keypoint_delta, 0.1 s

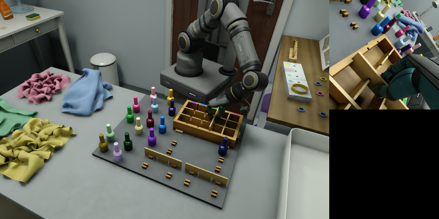R 198 592 667, 3 100 3, -93 2 36, 0, tips 12 33 104, 17 45 105, 3 44 105. Base. Camera 1439, 1 64 77, 100 -1 0

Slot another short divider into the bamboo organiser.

R500509500t501510497i500494498m501497498 B500500500
